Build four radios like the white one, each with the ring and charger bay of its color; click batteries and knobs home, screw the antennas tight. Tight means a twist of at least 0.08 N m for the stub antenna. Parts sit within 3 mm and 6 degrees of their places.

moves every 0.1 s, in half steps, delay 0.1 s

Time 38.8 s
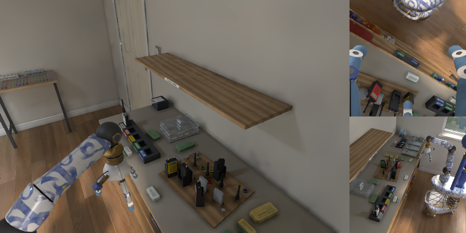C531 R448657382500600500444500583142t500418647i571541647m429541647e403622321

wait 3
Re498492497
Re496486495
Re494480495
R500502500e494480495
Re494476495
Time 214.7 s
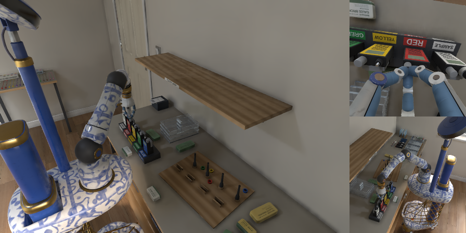C531 R417688565500600500484500599000t500493648i507505648m492505647e428595491

R500512500t500506497i493496496m506497497
R502514499t500514492i483490488m516491489
R502518499t500530478i465479466m534480467
R500520500t500542461i455473439m545474441
R500522500t500544457i454473433m546473435
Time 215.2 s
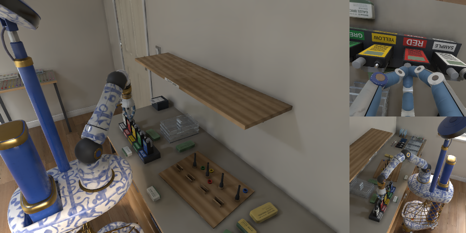C531 R417689565500600500484500599000t500494647i507504648m493505648e428595491

R500524500
hold
hold
R500502503500500500500
hold
hold
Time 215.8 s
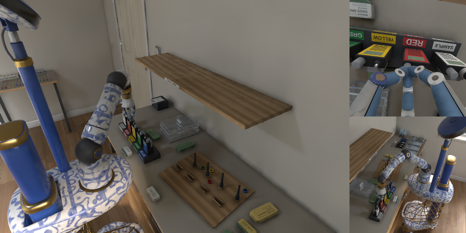C531 R417689566500600501484499599000t500494647i507504648m493505648e428595491

hold
hold
hold
R500500500
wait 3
R502512499500502500500t500541461i455473438m545474440
R503520498t500526478i467481465m533481466
R502510499t500499495i495497492m505497492
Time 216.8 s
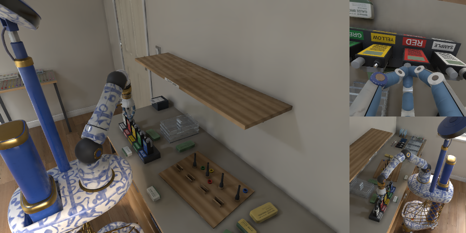C531 R417689565500600501485499599000t500494647i507504648m493504648e428595491

R502496499497500500500t500484499i512507499m489506499
R502474499t500483500i514509500m487508500
R499456498t500484502i515509502m486509502
R500462500t500495501i507504501m494504501
R501478502t500501501i501500501
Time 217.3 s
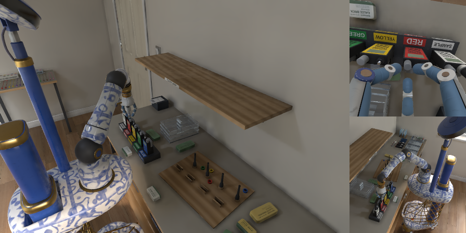C531 R417685565500600500485500599027t500477646i518511646m482510646e427594490

R501494502i499499500
R500506500
hold
hold
hold
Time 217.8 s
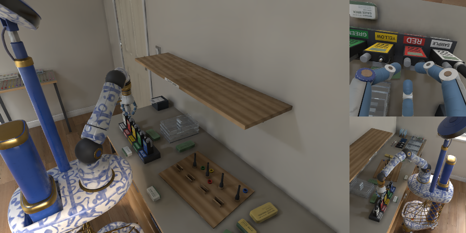C531 R417683565500600500485500599029t500478647i519511646m481511646e427593489

Rm500500501
Rt500491503i507504503m493504503
Rt500472506i524514506m476514506
Rt500453503i541524503m459523503
Rt500453497i544525497m456525497
Rt500466494i532518494m469518494
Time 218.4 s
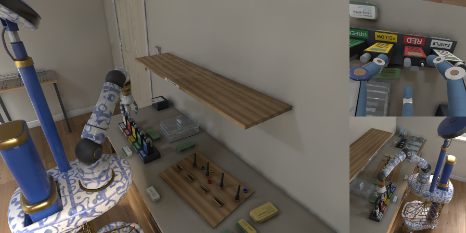C531 R417683565500600500485500599095t500443653i547527652m452527653e427593489

hold
Ri506504498
hold
hold
R514500486t500505500i498499500m502499500
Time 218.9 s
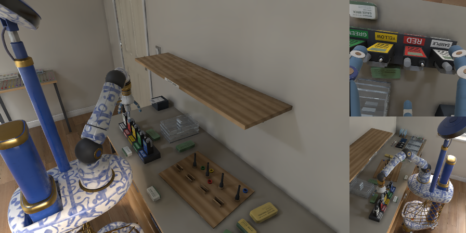C531 R417683565500600500485500599142t500418647i571541647m430541647e427593489

R530500473t500513500i493496500m507496500
R549498456503502500500i490494500m510494500
R563498444502504499500t500509500i491495500m510494500
R573498434502504499500t500506500i491495500m510494500
R574498433502504499500t500505500i491495500m510494500
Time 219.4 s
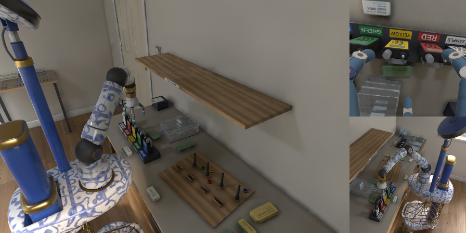C531 R428683555501600501486499599122t500432647i560535647m441534647e431588482

R574500433502504499500t500504500i491495500m510494500
R574500433502504499500t500505500i491495500m510494500
R574502433502504499500t500506500i491495500m510494500
R576502432502506499500t500508500i491495500m510494500
R576504432502506499500t500508499i491494499m510494497
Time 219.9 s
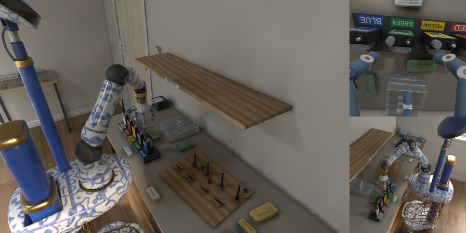C531 R448683538502600504490496599095t500440647i547527647m455526647e436580468

R574506433502504499500t500508500i490494497m510494493
R573506434503504498500t500508500i490494493m510494489
R574508433503504498500t500508500i490494490m511494489
R574506433502504496500t500510495i489494488m510495492
R574508433502506496500t500512491i490494492m503498496
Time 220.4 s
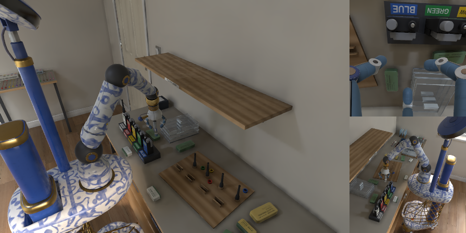C531 R468685520503600507494493600061t500453647i532518639m472516635e440576456

R574508433503506498500t500512489i497498496m502499499
R574508433503504498500t500512490i498499499m502499500
R574508433505504496500t500510494i498499500
R573508434505504496500t500507499i495497498m505497498e523504458
R574508433505504496500t500508499i482490489m517490489
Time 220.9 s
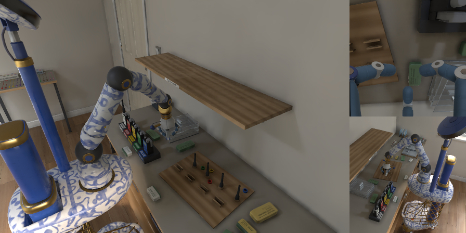C531 R488687503506599510498490599040t500471633i525514633m476514633e444575446

R574508433505504496500t500495501i499500500m500499500
R573510434505504496500t500498499m496502502
R572510433506504495500t500500499i507504505m492505505
R573510434506504495500t500502499i504502502m496503502
R571510435506502495500
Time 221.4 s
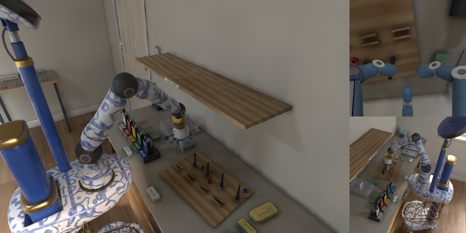C531 R507690485510598515501485599035t500473633i521513632m478512632e451578436

R570514437506502495500
R568514438506502495500
R567516439506500495500
R565520443508498494500
R562524446507494492500
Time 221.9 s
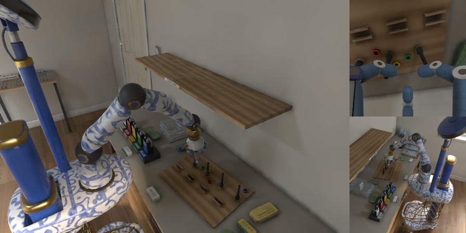C531 R525693469513597521501479598037t500473633i522513632m478513632e459584425

R558528451505492491500
R550536457504488492500
R542544466503482490500
R534552478500474487500
R525556490499468486500
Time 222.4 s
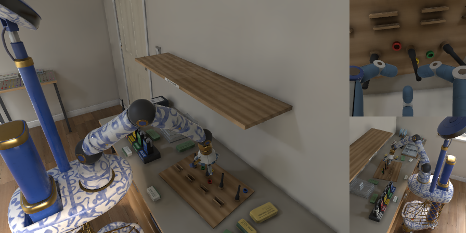C531 R539703458517595527487475596037t500473633i522513632m478513632e468594414

R514560499496464485500
R506560508495464484500
R500554510496474488500
R499542508497484492500
R500522503
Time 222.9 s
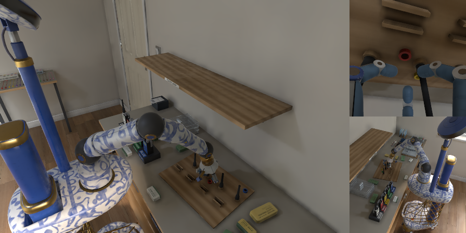C531 R542718459520594529459481589037t500473633i522513632m478513632e475605410

hold
R499500498
R500500500
R500502500
R503512498500504500500
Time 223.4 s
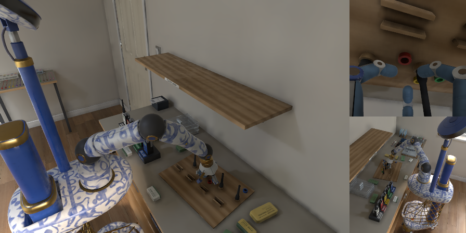C531 R542720459521593529457482588037t500473633i522513632m478513632e476607411

R505522493500508500500
R505528493
R502528496500504500500
R502518499
hold
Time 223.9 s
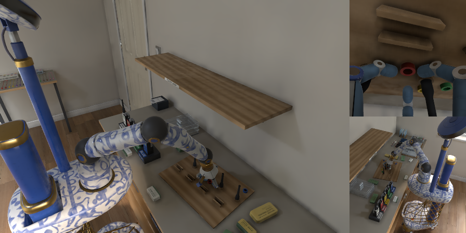C531 R543726458522593528461482590037t500473633i522513632m478513632e478610411

hold
Rt500504500i498499500m502499500
Rt500506500i496498500m504497500
hold
Rt500504500i496497500m504497500
Rt500503500i496497500m504498500
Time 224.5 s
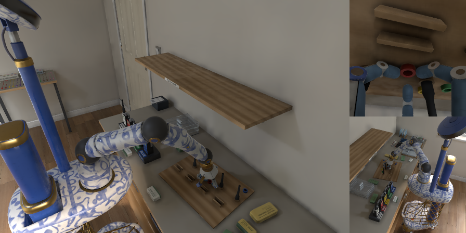C531 R543726458522593528461482590029t500478632i520512633m480511633e479611412

Rt500498500i500499500m504498500
Ri501500500m504498500
Rm504498500
Rm504498500
Rm504498500
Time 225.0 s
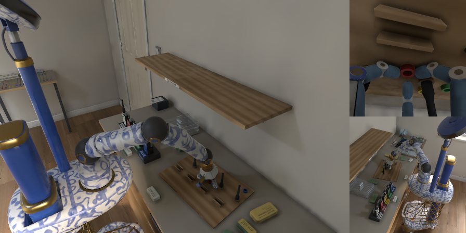C531 R543726458522593528461482590025t500477632i519511633m486508633e479611412

Rm504498500
Rm504497500
Rm504497500
Rm504497500
Rm505498500
